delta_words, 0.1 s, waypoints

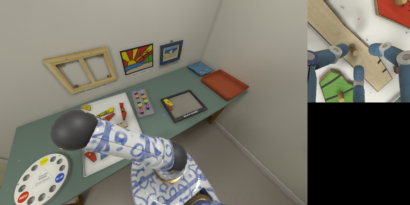R -337 745 353, -15 93 34, 63 -18 76, 35, tips 0 -26 147, 22 13 147, -22 13 147. Base. Head -29 51. Camera 800, 0 78 63, 100 0 0

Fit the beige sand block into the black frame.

R right 1 down 20 tipaway 1 close 16t500508500i492495500m507496500 B500500500 E502496
